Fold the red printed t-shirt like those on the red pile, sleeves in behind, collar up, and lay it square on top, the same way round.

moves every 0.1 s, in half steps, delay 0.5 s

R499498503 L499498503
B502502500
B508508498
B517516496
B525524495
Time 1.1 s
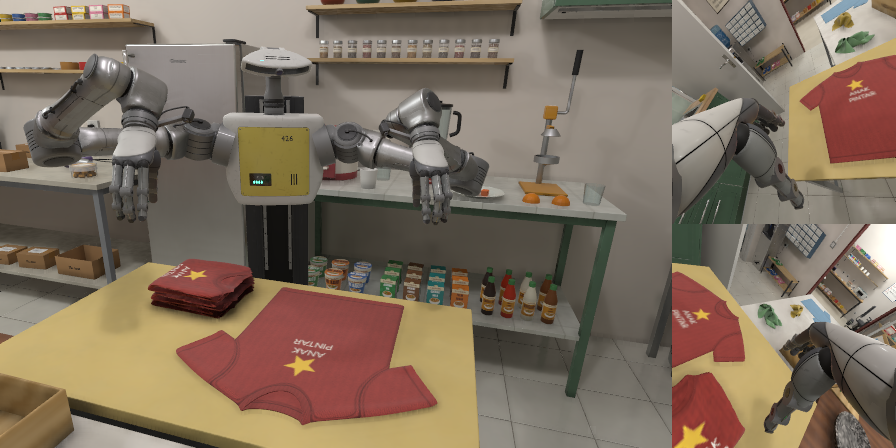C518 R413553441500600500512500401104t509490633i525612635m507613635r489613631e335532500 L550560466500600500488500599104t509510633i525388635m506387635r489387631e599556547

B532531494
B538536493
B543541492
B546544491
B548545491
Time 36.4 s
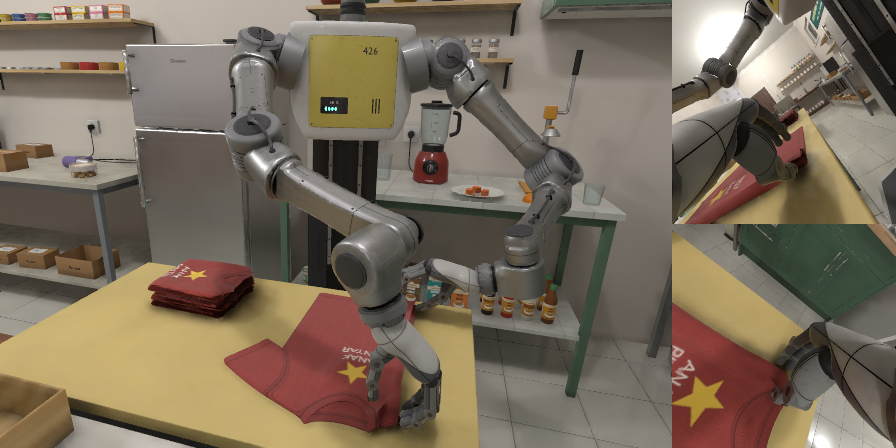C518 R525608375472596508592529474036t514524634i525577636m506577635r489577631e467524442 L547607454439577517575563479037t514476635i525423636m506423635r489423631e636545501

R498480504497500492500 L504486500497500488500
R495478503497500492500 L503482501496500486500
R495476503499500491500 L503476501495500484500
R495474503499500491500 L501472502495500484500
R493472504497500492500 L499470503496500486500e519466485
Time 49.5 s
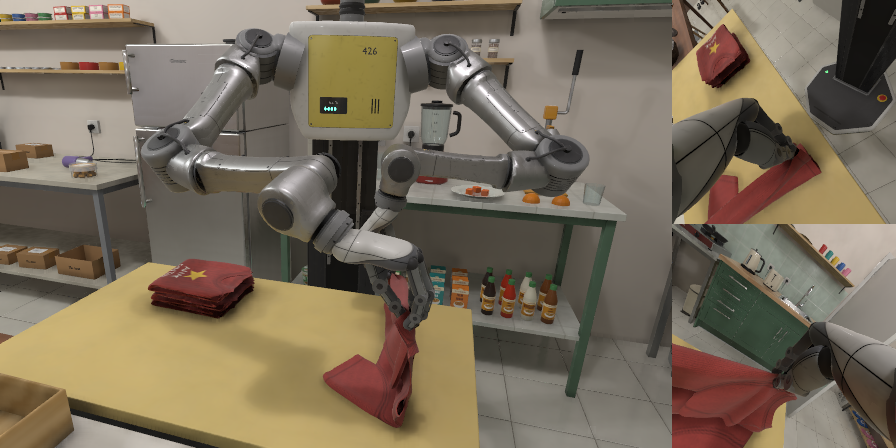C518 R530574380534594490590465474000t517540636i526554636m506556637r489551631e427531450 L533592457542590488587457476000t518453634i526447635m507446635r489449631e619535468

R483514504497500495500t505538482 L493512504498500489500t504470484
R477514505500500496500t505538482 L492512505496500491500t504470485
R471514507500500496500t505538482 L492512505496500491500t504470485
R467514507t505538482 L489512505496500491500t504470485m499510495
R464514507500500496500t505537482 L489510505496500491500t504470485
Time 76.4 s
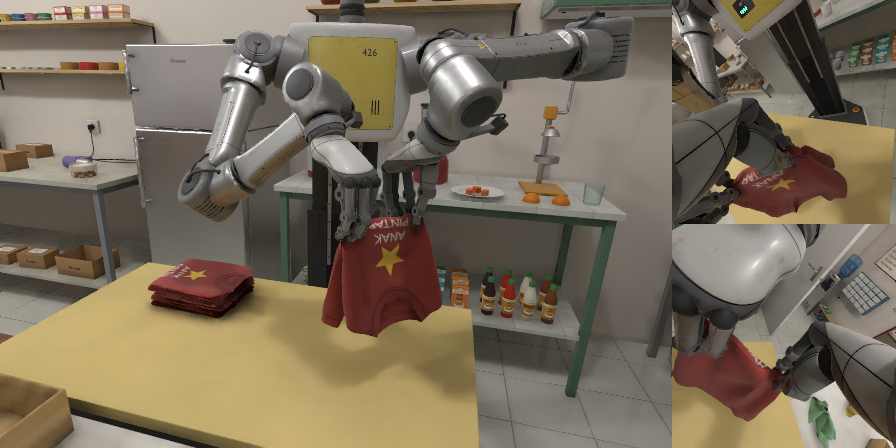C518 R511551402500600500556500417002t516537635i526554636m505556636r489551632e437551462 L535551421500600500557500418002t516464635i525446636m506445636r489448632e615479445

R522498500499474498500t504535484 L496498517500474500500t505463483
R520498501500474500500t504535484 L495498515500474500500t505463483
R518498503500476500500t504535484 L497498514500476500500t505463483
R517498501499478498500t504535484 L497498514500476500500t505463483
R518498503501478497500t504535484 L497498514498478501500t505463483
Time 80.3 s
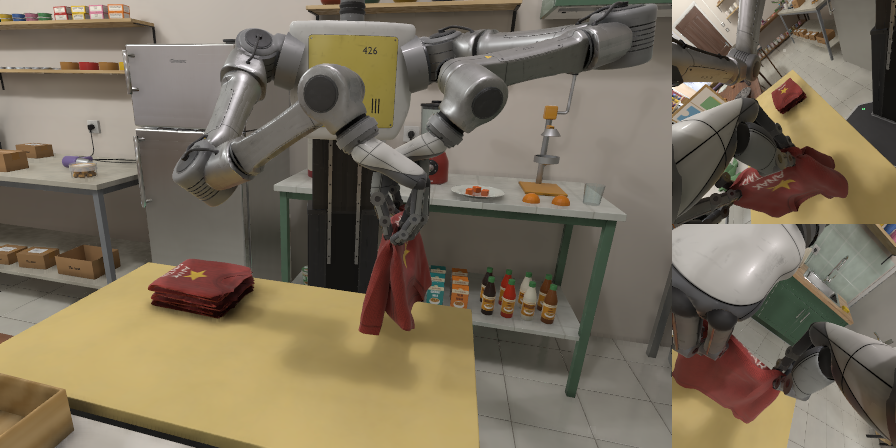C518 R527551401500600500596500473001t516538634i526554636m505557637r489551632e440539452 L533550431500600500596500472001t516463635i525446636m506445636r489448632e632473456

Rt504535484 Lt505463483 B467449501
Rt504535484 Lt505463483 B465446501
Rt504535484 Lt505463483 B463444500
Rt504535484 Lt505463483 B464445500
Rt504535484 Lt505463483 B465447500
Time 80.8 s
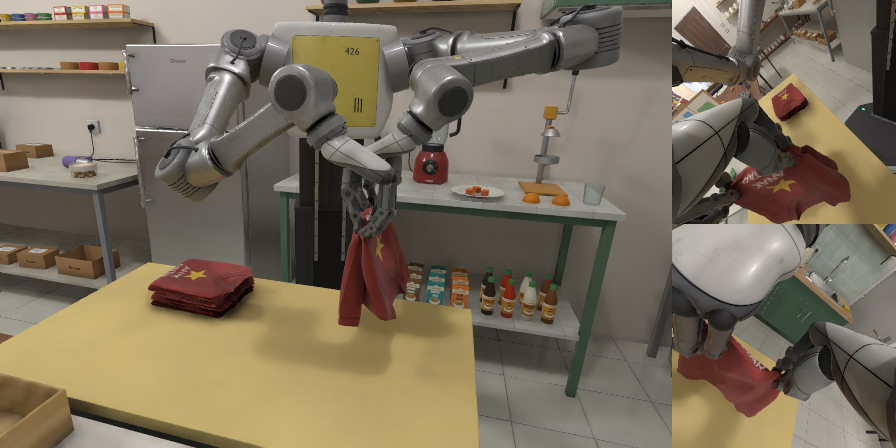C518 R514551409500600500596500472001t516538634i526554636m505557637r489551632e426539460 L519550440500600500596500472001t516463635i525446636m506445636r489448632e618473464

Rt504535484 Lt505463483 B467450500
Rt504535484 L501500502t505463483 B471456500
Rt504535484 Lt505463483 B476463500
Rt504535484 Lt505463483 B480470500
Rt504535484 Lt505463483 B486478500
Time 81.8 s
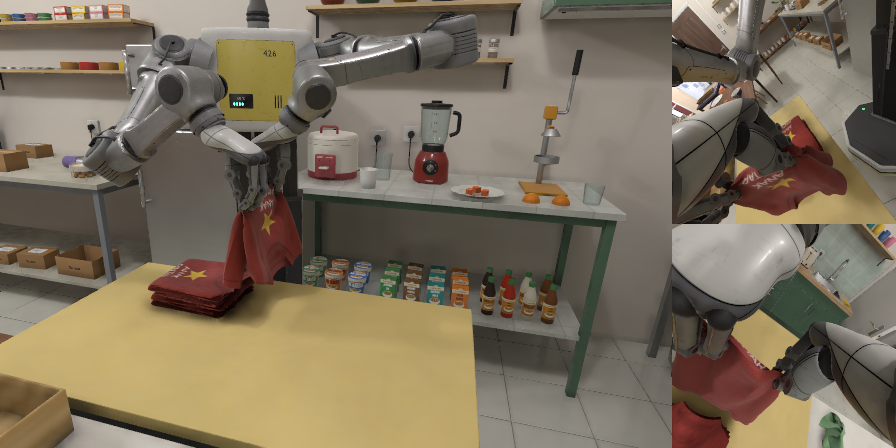C518 R461551441501600500596499473001t516538634i526554636m505557637r489551632e374539492 L466550471501600500596499473001t516463635i525446636m506445636r489448632e565473496

Rt504535484 Lt505463483
Rt504535484 Lt505463483
Rt504535484 Lt505463483
Rt504535484 Lt505463483
Rt504535484 Lt505463483
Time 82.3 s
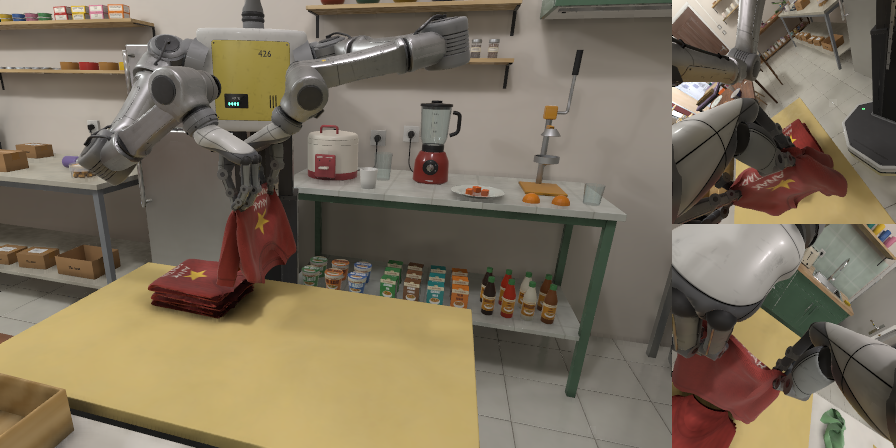C518 R458551442500600500596500473001t516538634i526554636m505557637r489551632e370539493 L464551473500600500596500473001t516463635i525446636m506445636r489448632e562473498

Rt504535484 Lt505463483
Rt504535484 Lt505463483
Rt504535484 Lt505463483
Rt504535484 Lt505463483
Rt504535484 Lt505463483
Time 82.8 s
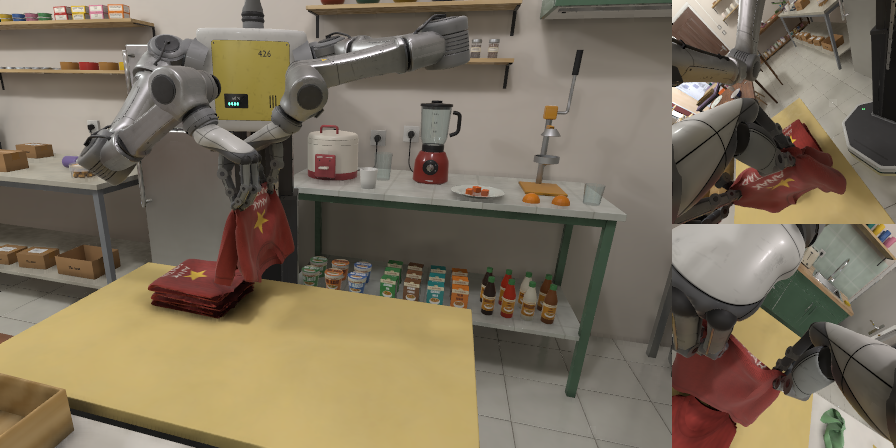C518 R458551442500600500596500473001t516538634i526554636m505557637r489551632e370539494 L464550473500600500596500472001t516463635i525446636m506445636r489448632e562473498

Rt504535484 Lt505463483
Rt504535484 Lt505463483
Rt504535484 Lt505463483
Rt504535484 Lt505463483
Rt504535484 Lt505463483
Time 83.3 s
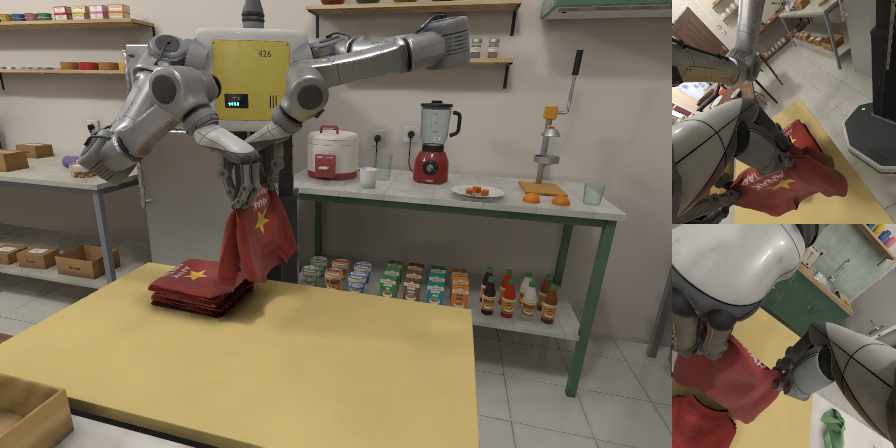C518 R458551442500600500596500473001t516538634i526554636m505557637r489551632e370539493 L464550473500600500596500473001t516463635i525446636m506445636r489448632e562473498

Rt504535484 Lt505463483
Rt504535484 Lt505463483
Rt504535484 Lt505463483
Rt504535484 Lt505463483
Rt504535484 Lt505463483
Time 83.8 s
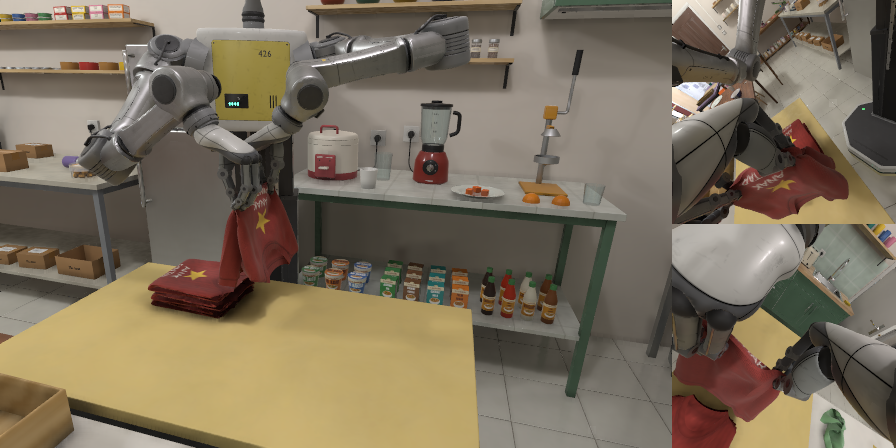C518 R458551442500600500596500473001t516538634i526554636m505557637r489551632e370539493 L464550473500600500596500473001t516463635i525446636m506445636r489448632e562473498

Rt504535484 Lt505463483
Rt504535484 Lt505463483
Rt504535484 Lt505463483
Rt504535484 Lt505463483
Rt504535484 Lt505463483
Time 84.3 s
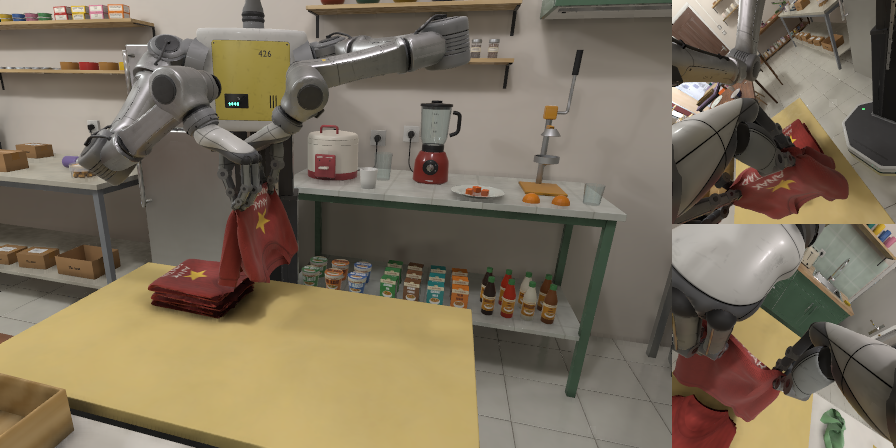C518 R458551442500600500596500473001t516538634i526554636m505557637r489551632e370539493 L464550473500600500596500473001t516463635i525446636m506445636r489448632e562473498

Rt504535484 Lt505463483
Rt504535484 Lt505463483
Rt504535484 Lt505463483
Rt504535484 Lt505463483
Rt504535484 Lt505463483
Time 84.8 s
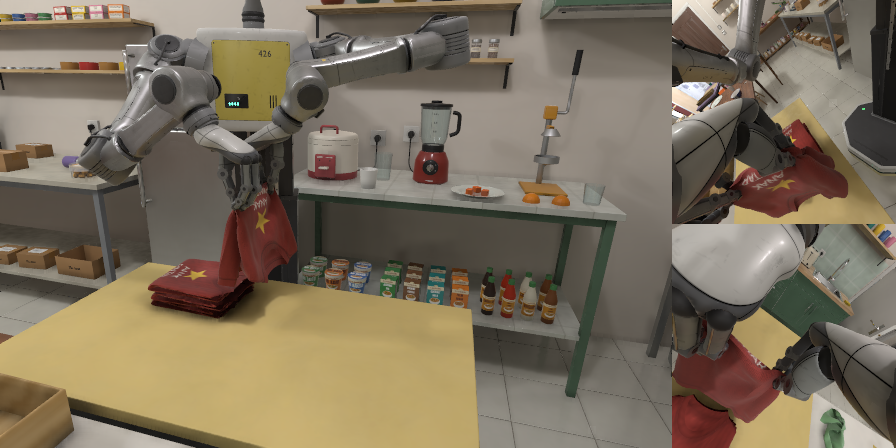C518 R458551442500600500596500473001t516538634i526554636m505557637r489551632e370539493 L464550473500600500596500473001t516463635i525446636m506445636r489448632e562473498

Rt504535484 Lt505463483
Rt504535484 Lt505463483
Rt504535484 Lt505463483
Rt504535484 Lt505463483
R497504502t504535484 L497504502t505463483
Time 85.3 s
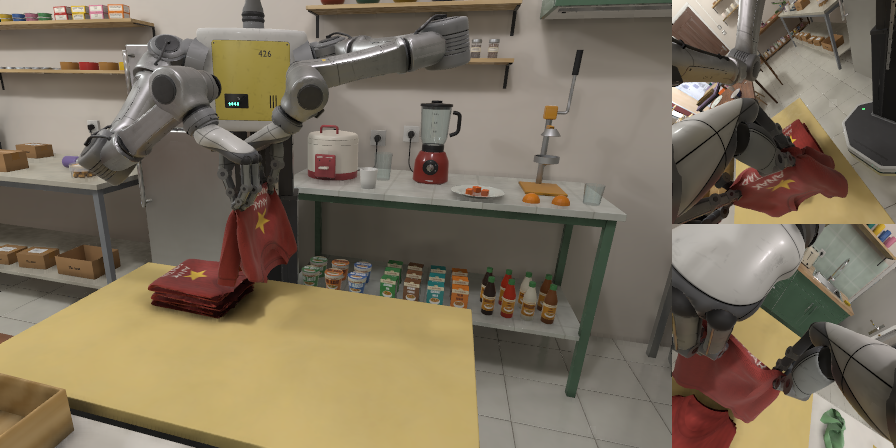C518 R458551442500600500596500473001t516538634i526554636m505557637r489551632e370539493 L464550473500600500596500473001t516463635i525446636m506445636r489448632e562473498

R495508503499500498500t504535484 L495510503499500498500t505463483
R493512504t504535484 L493512504t505463483
R492512503500500496500t504535484 L492514505498500497500t505463483
R491514504500500496500t504535484 L492514505t505463483
R489514505498500497500t504535484 L492514505500500496500t505463483
R489514505498500497500t504535484 L491516504t505463483
R489514505500500496500t504535484 L487516506498500497500t505463483
R487514506500500496500t504535484 L485514507498500497500t505463483
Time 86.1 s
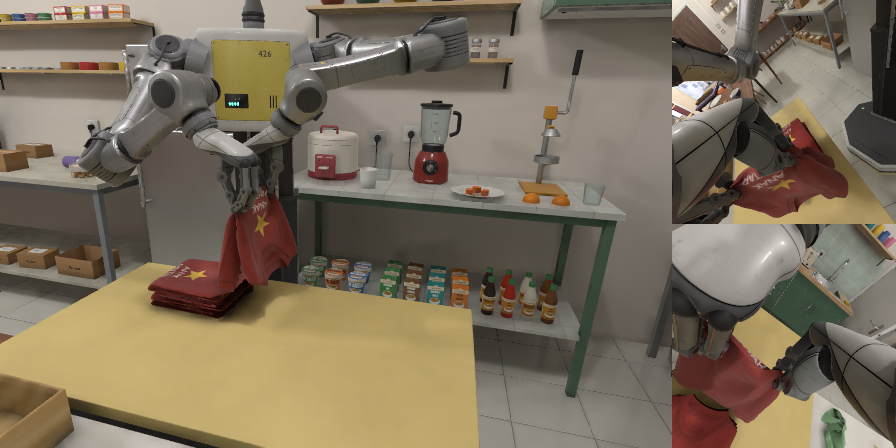C518 R457553443501600500596499473001t516538634i526554636m505557637r489551632e369540495 L463552473501600500596499472001t516463635i525446636m506445636r489448632e562474497

R485512507498500497500t504535484 L485512507498498497500t505463483
R483510506498500494500t504535484 L483512506498498494500t505463483
R481510507497500492500t504535484 L481510507497500492500t505463483
R477508508497500492500t504535484 L478508507496500491500t505463483
R473508510497500492500t504535484 L473508510496500491500t505463483
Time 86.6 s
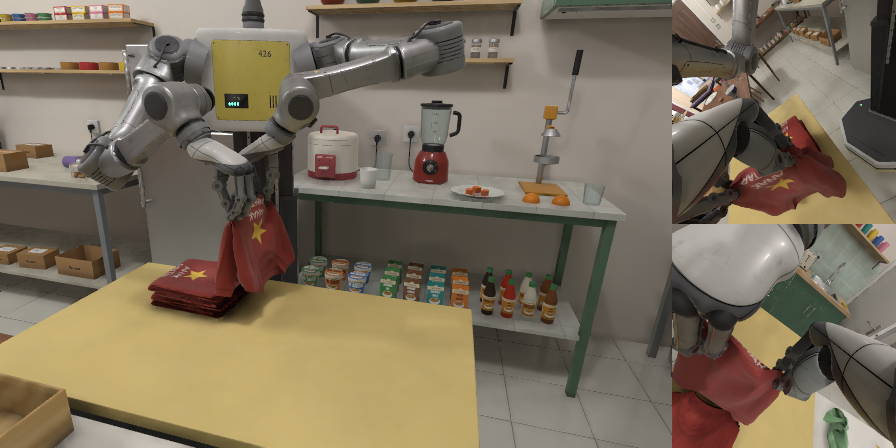C518 R455557443505600499596495472001t516538634i526554636m505557637r489551632e366544498 L461557474504600499596495472001t516463635i525446636m506445636r489448632e559476495

R470506509498500489500t504535484 L472508511495500489500t505463483e458496475
R469508511498500489500t504535484 L470508512497500488500t505463483
R467506512498500489500t504535484 L465508513497500488500t505463483
R467506512498500489500t504535484 L464506511496500491500t505463483
R466508510496498491500t504535484 L467508512495500489500t505463483
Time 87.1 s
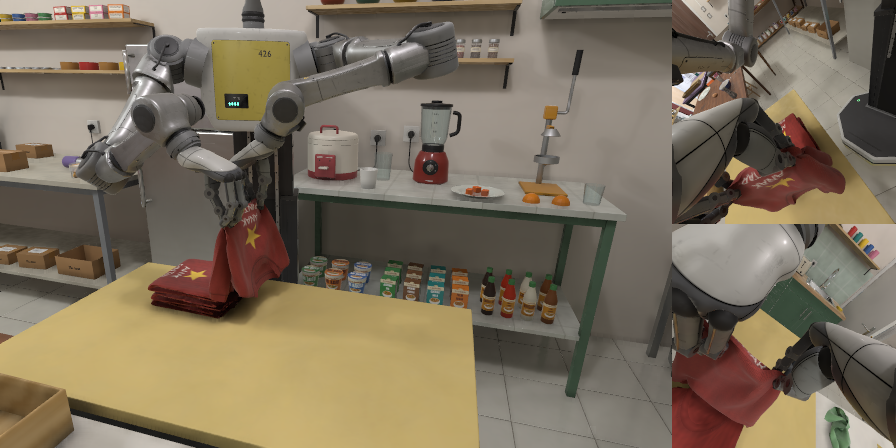C518 R451560444510599497596489473001t516538634i526554636m505557637r489551632e361548504 L457561475511599497596489473001t516463635i525446636m506445636r489448632e553477491

R467510512497498488500t504535484 L468510513495500489500t505463483
R467512512497500488500t504535484 L468512513497500488500t505463483
R469514511497500488500t504535485 L469514511497500488500t505463483
R470516509497500488500t504534485 L470518509494500487500t505463483
R470518509497500488500t504534485 L472520511496500486500t505463483
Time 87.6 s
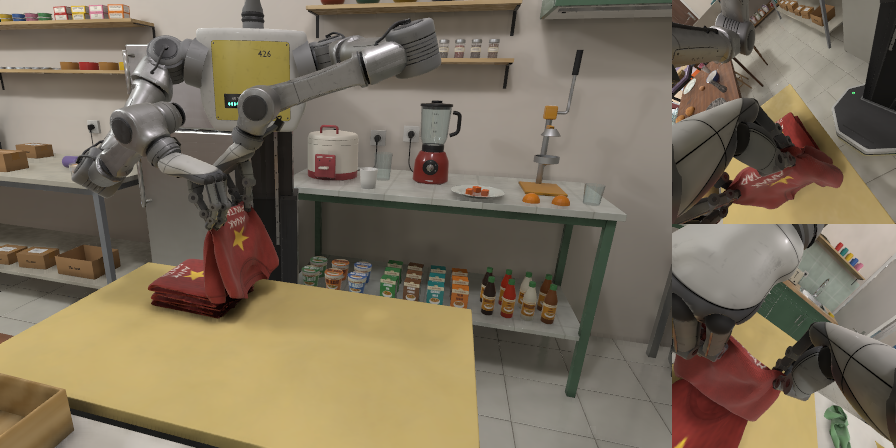C518 R443562447520598494594480473001t516538634i526555636m505557637r489551632e353552512 L449563477521598494594478473001t516463635i525446635m506445636r489448632e542477485

R472522511497500488500t504534484 L470520512496500486500t505463484i495520491
R472522511497500488500t504534484 L472520511495500489500t505463484
R481514507497500492500t504534485 L484514508496500493500t505462484
Rt504534485 Lt505462483
Rt504534485 Lt505462483
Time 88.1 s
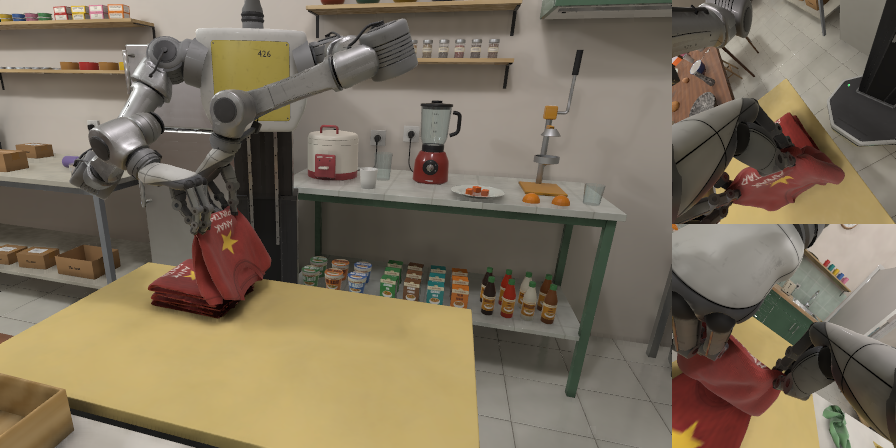C518 R434566449530595491591468474001t517539635i527555636m505557637r489551632e345556522 L441567480532594491591466474001t516463635i525447635m506445636r489448632e528479480

Rt504534485 L504498502t505462483
Rt504534485 Lt505462483
Rt504534485 Lt505462483
Rt504534485 Lt505462483
R496504505499500498500t504534485e505506508 L495504503500500496500t505462483
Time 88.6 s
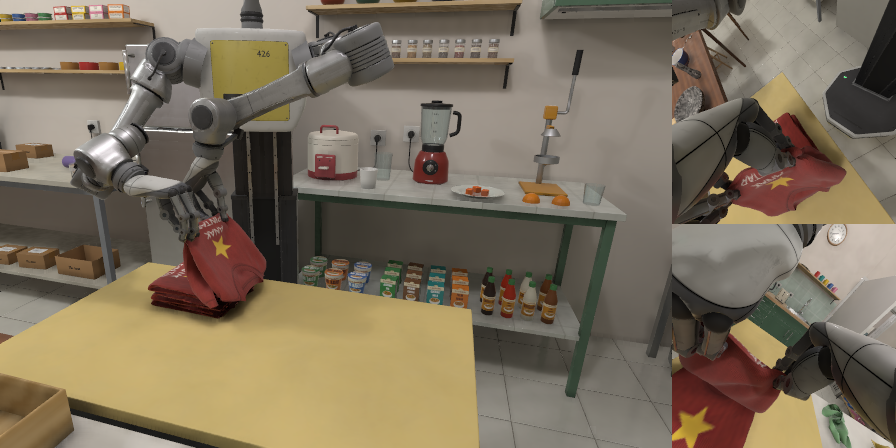C518 R429570450538592489588460475001t517539634i527555636m505557637r489551632e341558530 L435571481541591488587458475001t516463635i524447635m506446636r489448632e517481477

R485514507497500492500t504534485 L485514507497500492500t505462483
R476522511497500488500t504534485 L476522511497500488500t505462483
R470522509497500488500t504534485 L472524511496500486500t505462483
R473524510497500488500t504534485 L473524510495500489500t505462483
R475524509497500488500t504534485 L475526509495500489500t505462483
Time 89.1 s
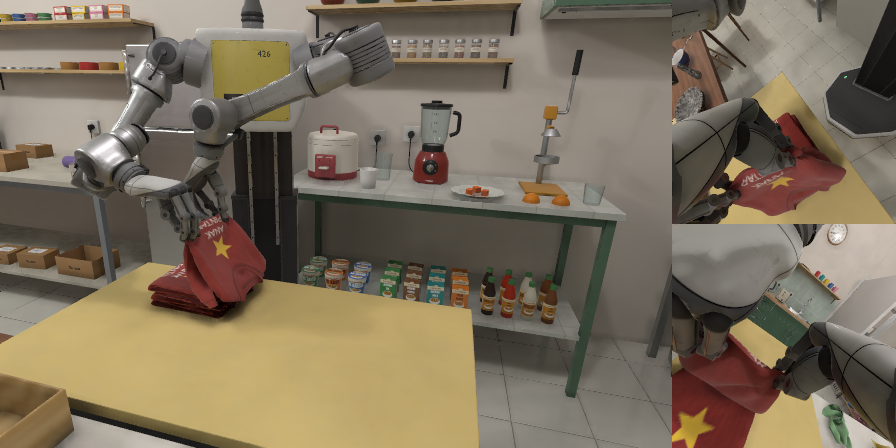C518 R429570450538592489588460475001t517539634i527555636m505557637r489551632e341558530 L435571481540591488587458475001t516463635i524447635m506446636r489448632e517481477

R478526510496500491500t504534485 L478526510495500489500t505462483
R478524507496500491500t504534485 L478526510496500491500t505462483
R478526510496500491500t504534485 L479526509496500491500t505462483
R479526509498500489500t504534485 L479526509496500491500t505462483
R481524507499500491500t504534485 L481526507496500491500t505462483e449510506
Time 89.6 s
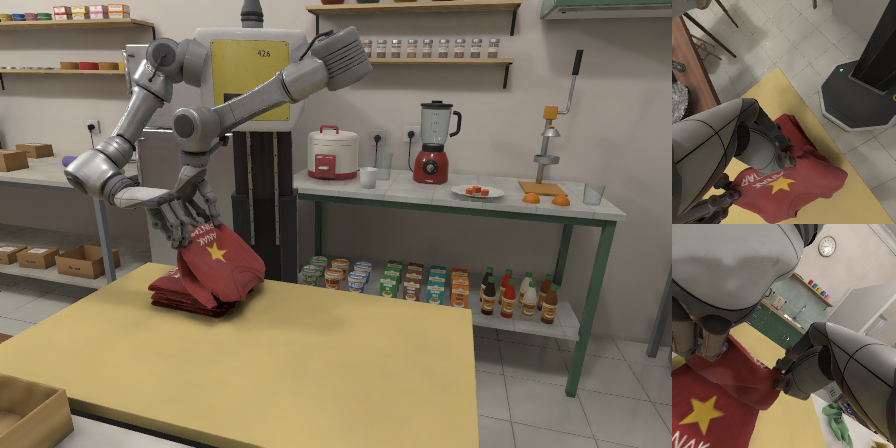C518 R423576452547587487584451476001t517539634i527555636m505557637r489551632e339560538 L429577483549586486582449476001t516463635i524447635m506446635r489448632e504484476

R483522506497500492500t504534485 L484524508496500491500t505462483e450512508
R483522506497500492500t504534485 L484522508496500491500t505462483
R485520507497500492500t504534485 L485520507497500492500t505462483
R488518508498500494500t504534485 L488518508t505462483
R488516508500500496500t504534485 L488516508498500497500t505462483
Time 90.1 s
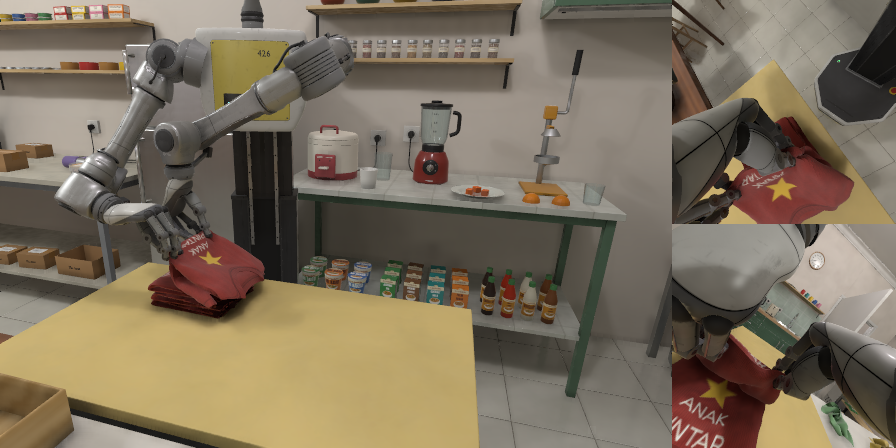C518 R417583454555582484579443477001t517539634i527555636m505558637r489551632e337562545 L423584484558580484577440478001t516464635i524447635m506446635r489448632e491489477

R490516506t504534485 L489516505498500497500t505462483
R489516505498500497500t504534485 L489516505498500497500t505462483
R491512504t504534485m501486493 L492514505498500497500t505462483
R492512505498500497500t504534485 L492512505498500497500t505462483m500510495
R493510504t504534485 L493510504t505462483
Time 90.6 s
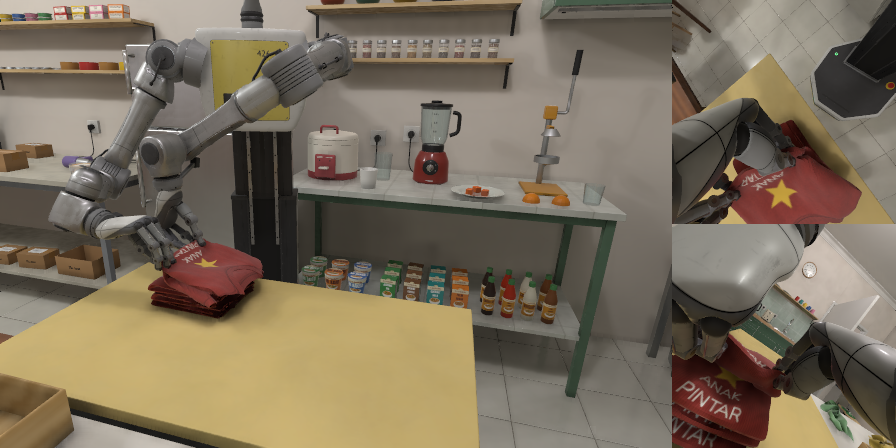C518 R412589455561578482574437478001t517539634i527555636m505558637r489551632e337564550 L419591486564574482572433479001t516464635i524447635m506446635r489448632e480493479

R495510503501498497500t504535484 L495510503499500498500t505462483
R497506502t504535484 L498508504t505462483
Rt504535484 Lt505462483
Rt504535484 Lt505462483m500510495
Rt504535484 Lt505462483
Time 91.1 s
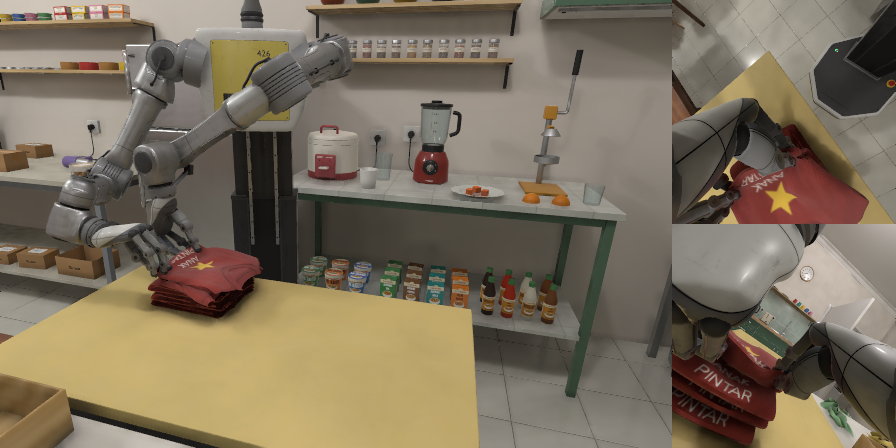C518 R409593456563575481572434479001t517539635i527555636m508558638r489551632e338565552 L416595487567572481569430480001t516464635i524447635m506446635r489448632e474496482

Rt504535484 Lt505462483
Rt504535484 Lt505461483
Rt504535484 Lt505461483
R504500502t504535484 Lt505461483
Rt504535484 Lt505461483
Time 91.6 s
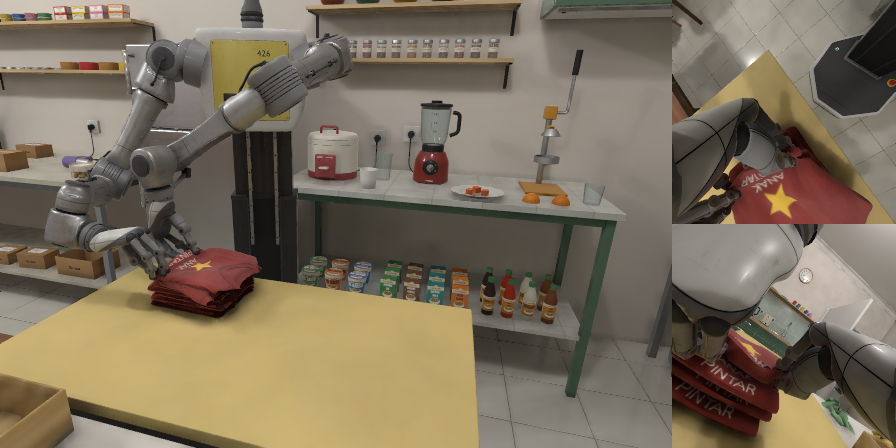C518 R408595456564574482572433480001t517539635i527555636m509558638r489551632e339565552 L415597487568571481568430481001t516464635i524447635m506446635r489448632e472498482

Rt504535484 Lt505461483
Rt504535484 Lt505461483
Rt504535484 Lt505461483
Rt504535484 Lt505461483
R499498503t504535484 L499500503t505461483
R497500502t504535484 L495500503t505461483
R495500503t504535484 L493500504t505461483
R492500503t504535484 L493502504t505461483e496518505
R492502503t504535484 L493502504t505461483e499526506
R493502504t504535484 L492502505t505461483e500528507
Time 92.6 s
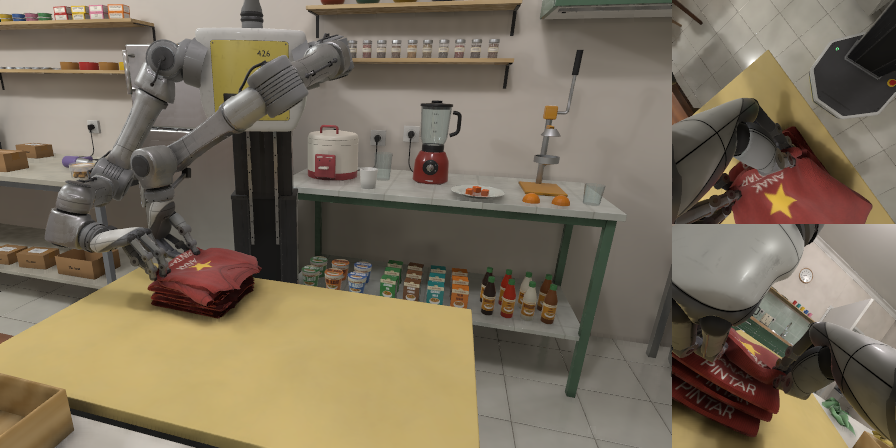C518 R408595456564574482572433480001t517539635i527555636m509558638r489551632e339565552 L415597487568571481568430481001t516464636i524447635m507446636r489448632e472498482

R493502504t504535484 L493504504t505461483e500528507
R495502503t504535484 L495502503t505461483e499522506
R497500502t504535484 L497502502t505461483e498516504
Rt504535484 Lt505461483e499508503
Rt504535484 Lt505461483
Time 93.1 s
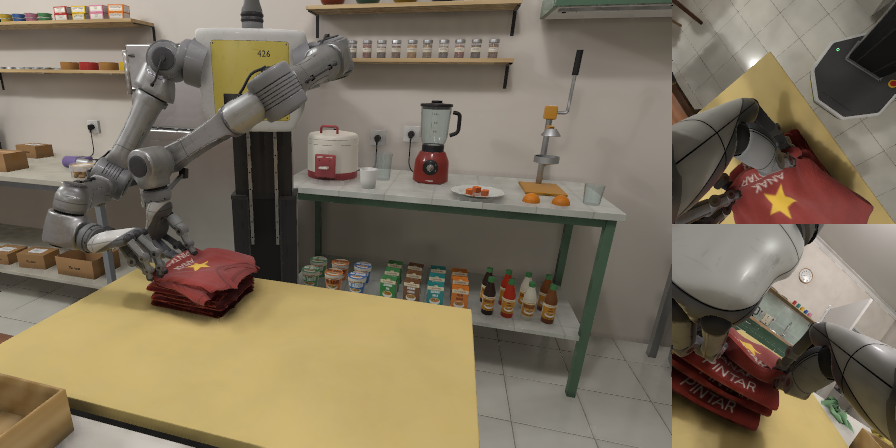C518 R407595457564574482572433480001t517539635i527555636m509558638r489551632e338565552 L413597487568571481568429481001t516464636i524447635m507447635r489448632e472500483

Rt504535484 Lt505461483
Rt504534484i493479490r500501500 Lt505461483i495519491
R504498502t502523490i496489495m497494495r500507501 Lt503473489i498508496m499501497r500494501e504510502
Rt499501498i499507500m499511500r500516501 L504498502t500495497i500490501m500488500r499482502e507516503
R503496501t497485500i501519500m499515499r500525500 Lt498512499i500482500m500482500r500480500e509520503
R504496500t497482500i500521499m499513499r500521500 L504498502t498515499i500478499m500477502r500481499
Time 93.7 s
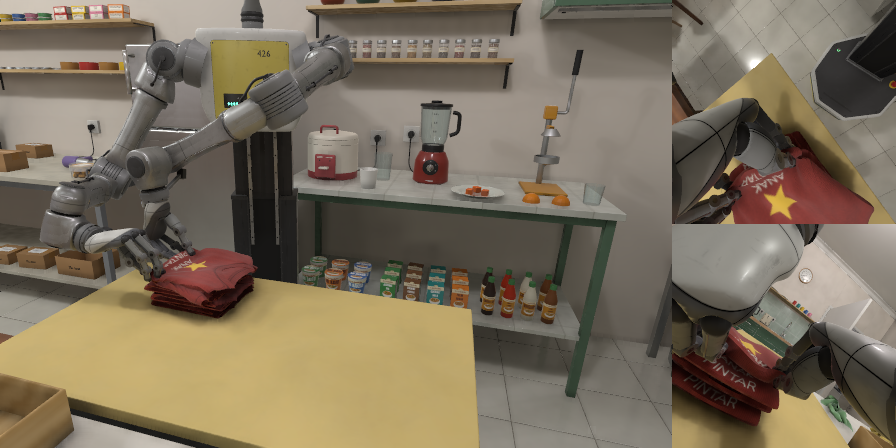C518 R405596457564574482572433480001t517539635i527555636m509558638r489551632e338564552 L412597487568571481568430481001t516464636i524447635m507447635r489448632e472504484

Rt497483500i498518498m499513498r500511499 Lt497516499m500479501r500487500e504512502
R504496502t499492500i498507499m499507499r500504499 L504500500499500498500t499506499i499481499m499481501r500492499
R504496502t499495500i499501500 L506500501t500501500i500484500m499485501r500497499
R503496501 L506500501t500498501i500486501m499487502
R503496501 L503500501t500497501m500491503r500501500
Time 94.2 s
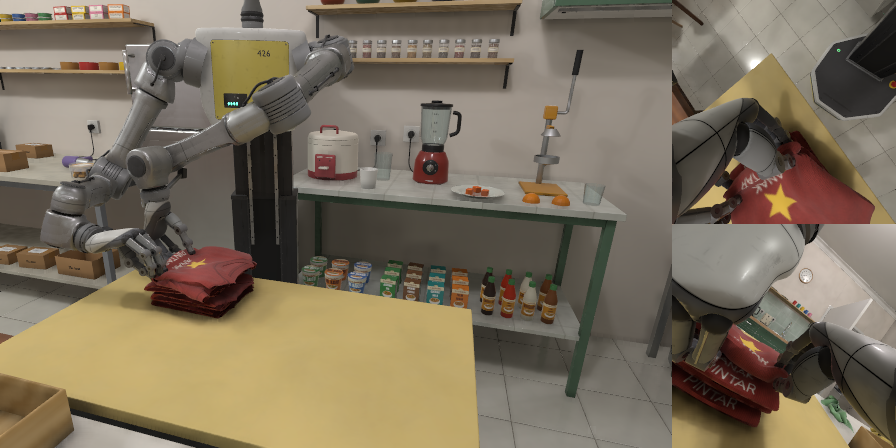C518 R406595457564574482572433480019t516533634i526567636m507569637r489571632e338564552 L412597488568571481569430481014t515468634i525436635m507439633r489431632e474507484

R501494502t500500501r500499500 L503500501t501490499i501499502m500499502r500503500
Rt500507500i500497500m500498500r500495500 L503500501t501482496i500506501m501503501
R501496502t501514498i499494499m500496499 L506500501t502479495i500509500m500505500
R503494501t500501500i500501500m501500500r500501500 L506498501t499508501i501498501m500498501r500498500
R501494502i500502500m500501500r500504500 L504496502500500500500m500495502
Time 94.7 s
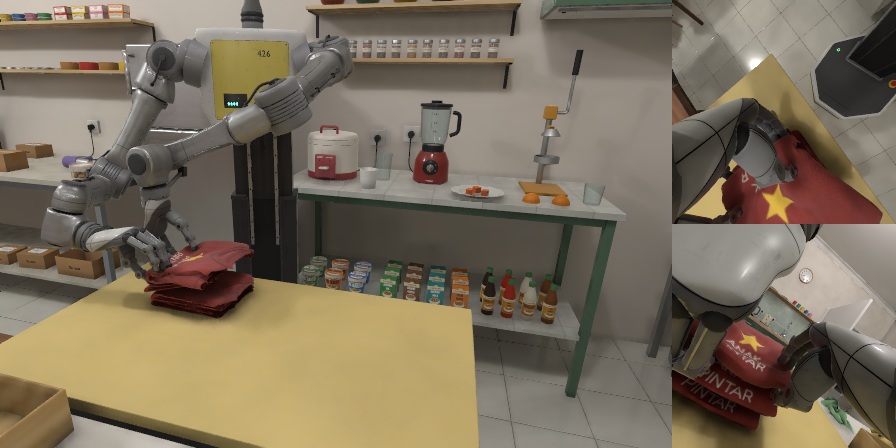C518 R406595457564575482572433480040t514522634i525578635m506578635r489578631e338564552 L412596487568571481568430481039t514477634i524422633m506421633r489421631e475507484

R496494505 L497496502i501495501m501494503
R488494508499500503500 L488496503501500502500m501494503
R479494509500500504500 L478494507502500503500i500499500m500494502e492518510
R475496509 L475494509m500495501e493532514
R476496511502500503500 L475494509499500503500e487524513
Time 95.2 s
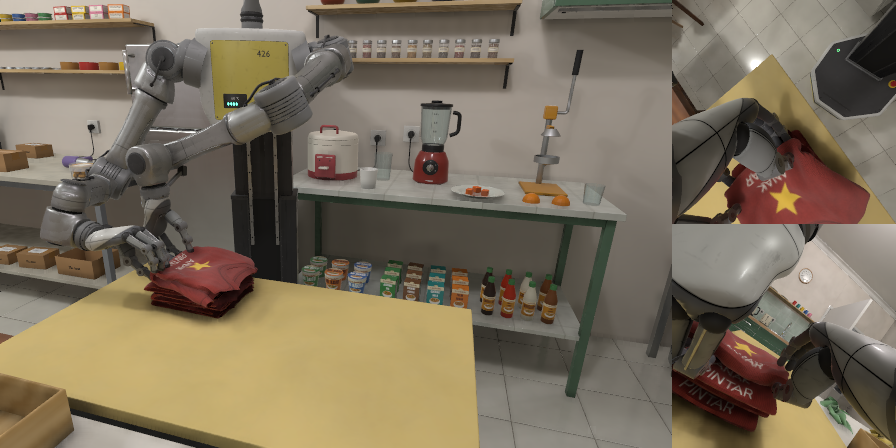C518 R406594457564574482572433480031t515529633i525576635m507576635r489576631e337564552 L412595487568571481568430481023t516465633i525426635m506426634r489423631e475507484

R476494511 L478492510499500503500m500502499
R480490506500500504500 L485492510500500504500m500503499
R486490504500500504500 L491492508502502506500
R492490503501500509500 L498488508502500511500
R497488499503500512500 L503484508503500512500
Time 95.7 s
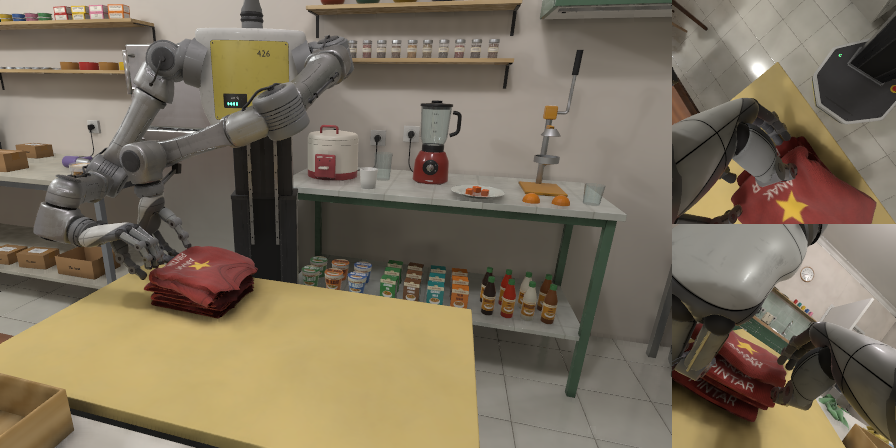C518 R401593458563576482573435479037t514524634i525577635m506577635r489578631e334563554 L407594489566573482570431480039t514476634i525422635m507419637r489422631e473510486

R499482498504500517500 L504482507504500514500
R499478498504502517500 L503478508504500517500
R499476498504500514500 L505476508503500515500e533490488
R500472496504500514500 L505474508504500514500e527482487
R501470494504500514500 L505470508504500514500e530484488
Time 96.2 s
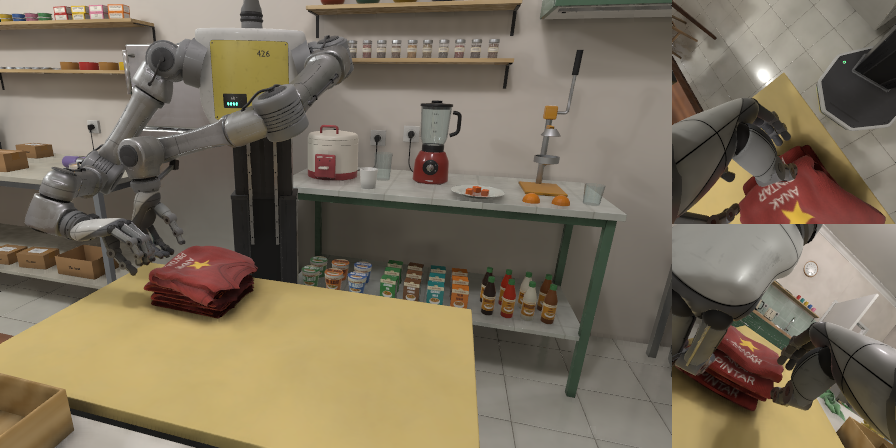C518 R396591459558580484577440478037t514524634i525577635m506577635r489578631e330561555 L404592491562577483574436479038t514476634i525422635m507422636r489422631e473511486

R501468494503500515500 L507468507505500516500e534490490
R503468493504500517500 L508468509505500516500e538494492
R505468492504500514500 L509468506504500514500e533500496
R504478495503500508500 L508480505e519500497
L504492502
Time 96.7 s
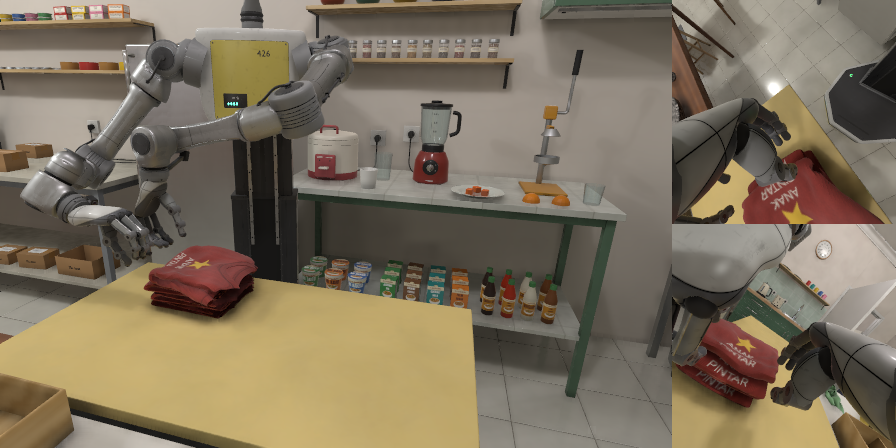C518 R395586458546588487584452476037t514524634i525577635m506577635r489578631e325556551 L404586492550585485582448477038t514476634i525422635m507422636r489422631e482509483

L499498503
hold
hold
hold
R504498502 L506498501
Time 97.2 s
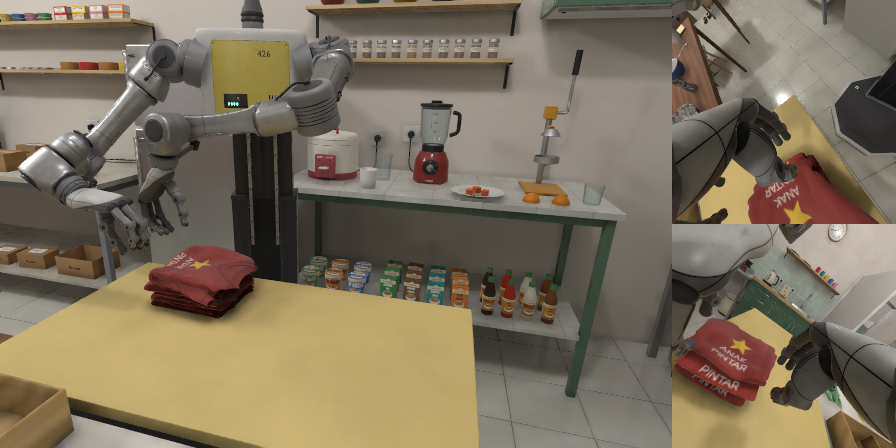C518 R395579456536593490589463474037t514524634i525577635m506577635r489578631e322551545 L405580493540591488587458475038t514476634i525422635m507422636r489422631e491508481

R504498502 L506500501
L504500502
hold
hold
R509498496501500502500 L512498507502502503500
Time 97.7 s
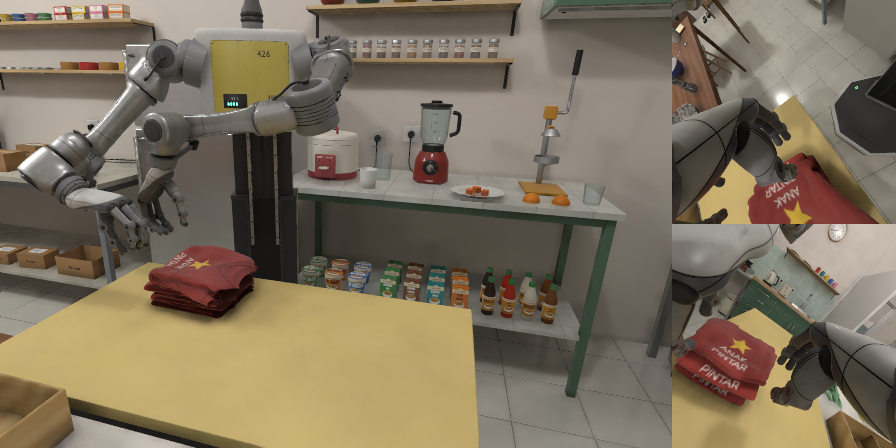C518 R395579456536593490589462474037t514524634i525577635m506577635r489578631e322551545 L405580493541590488587457475038t514476634i525422635m507422636r489422631e491507481

R517498489503502505500 L520498513503504505500
R522498483503502505500 L526498514502506506500
R524498482503502505500 L529498515503506508500
R522500483504504507500 L527500516504508507500
R521500481503504508500 L529500515504508507500
R524500482504504507500 L531502515504508507500
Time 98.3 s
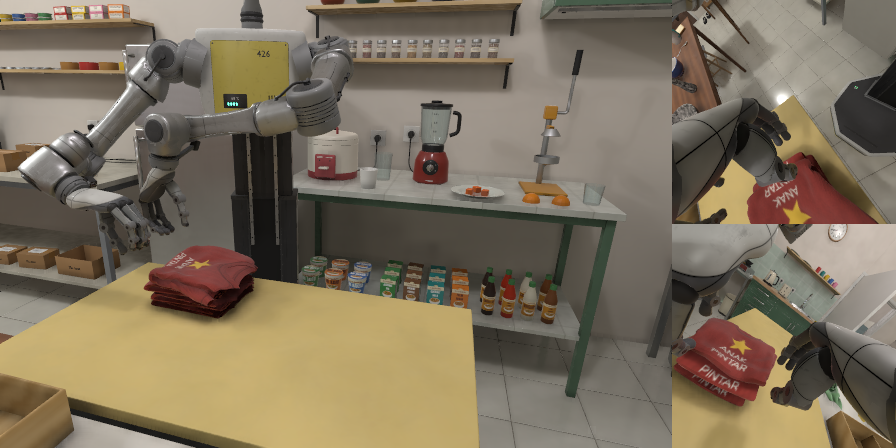C518 R395579456536593490589463474037t514524634i525577635m506577635r489578631e322551544 L406580494540591488587458474038t514476634i525422635m507422636r489422631e493508481

R528500480504504507500 L532502517505508508500
R528500480505504508500 L534502516504510509500
R528502480505504508500 L534502516504510509500
R528502480505504508500 L534504516505510508500
R528504480505504508500 L534506516506510510500
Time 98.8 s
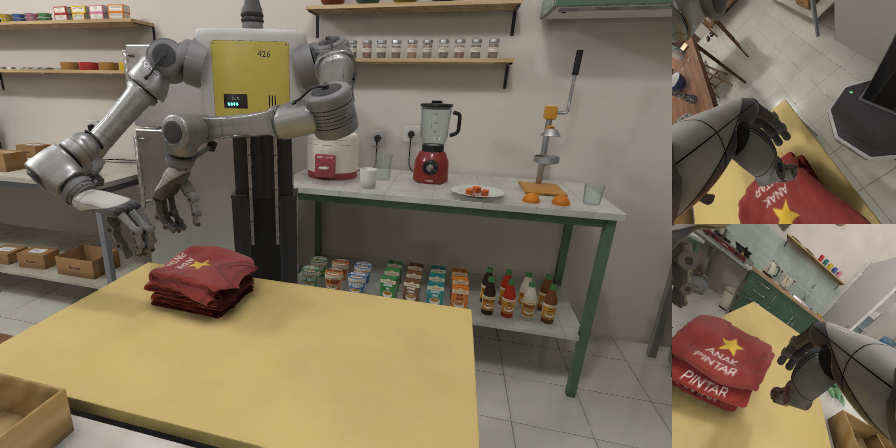C518 R401580450530595493590469470037t514524634i525577635m506577635r489578631e326551537 L412580497533594488588465467038t514476634i525422635m507422636r489422631e502509481

R530504481504504509500 L536506515505510511500
R530506481504504509500 L536506512505512511500
R530506483506504510500 L538506511505512511500
R529506482506504510500 L537508509506512510500
R530508483505504508500 L536510508506512510500
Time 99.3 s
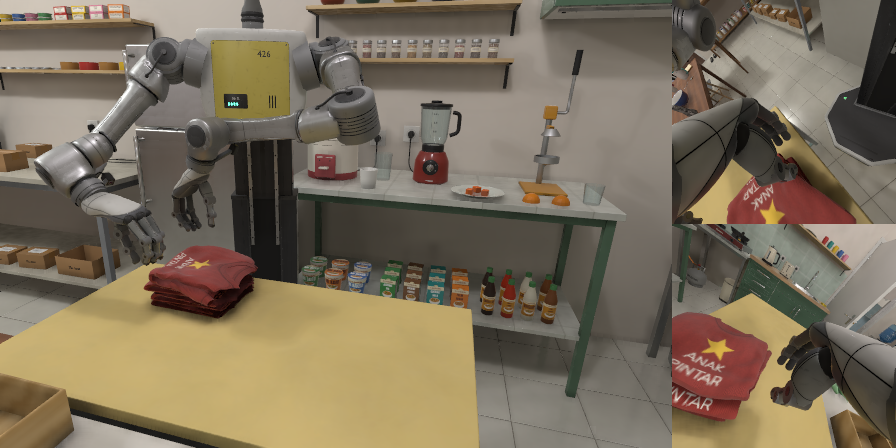C518 R407581444523597498591477466037t514524634i525577635m506577635r489578631e331551528 L420581501524597490587474458038t514476634i525422635m507422636r489422631e514512483

R529510486505504508500 L535510506505510508500
R529512486504504507500 L538514507504508507500
R531516485503504505500 L539518506504508507500
R532522487505504504500 L538522504504508507500
R530526488505504504500 L538526504505508504500
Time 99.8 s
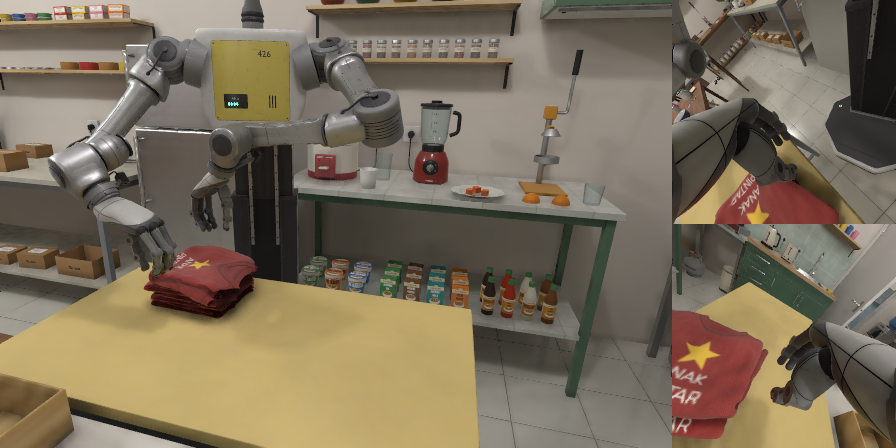C518 R415584439515599503591487461037t514524634i525577635m506577635r489578631e339550519 L429584504513599493584485448038t514476634i525422635m507422636r489422631e528513486

R526528488502504503500 L535530503505506504500
R525528491504504502500 L530530502503506505500
R520528494504502502500 L522530500503508505500
R512528497502502503500 L514530500502508503500
R506530501502502503500 L506530498501504502500
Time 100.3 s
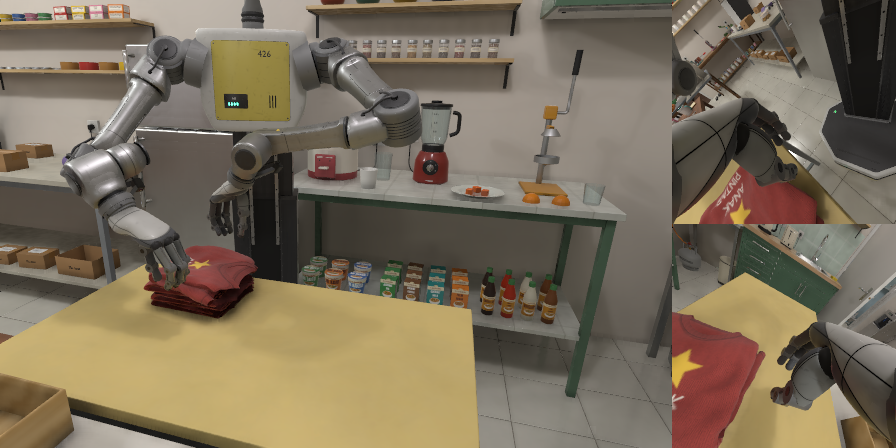C518 R422588435509599508590495458037t514524634i525577635m506577635r489578631e348550512 L439588505505600496580494440038t514476634i525422635m507422636r489422631e539513491

R502532503 L500532500
R500530504 L497532499
R500526507 L499528498
R500518507 L500518496500500500500
R502508506 L498508497
